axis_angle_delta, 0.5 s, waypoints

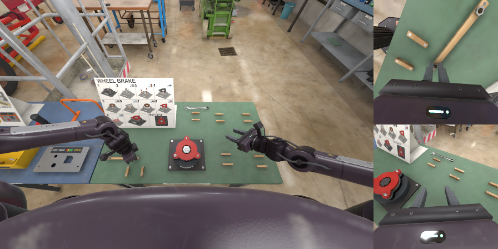R 433 -226 137, 64 50 -59, 61 -79 0, 46. L 351 281 27, 0 0 -100, 87 50 0, 12. Base. Head 0 57. Camera 124 0 707, 54 0 -84, 0 -100 0

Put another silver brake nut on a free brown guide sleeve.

right position: 0.0 0.0 0.0
left position: -0.1 -5.1 5.3; rotation: -0.22 -0.93 -0.29 0.1; gripper: 0.0
base: 0.0 0.0 0.0
